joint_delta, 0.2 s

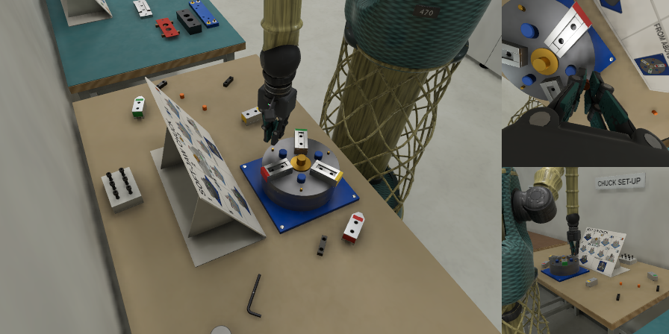R joints 139 11 -7 134 137 6 48, 508 -309 153, 0 0 -100, -29 -96 0, 9. Torso joints 803. Base. Camera 1195 -178 832, -62 -18 -76, -28 96 1

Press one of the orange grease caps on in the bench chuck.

R483490495499503475511491 B500500500
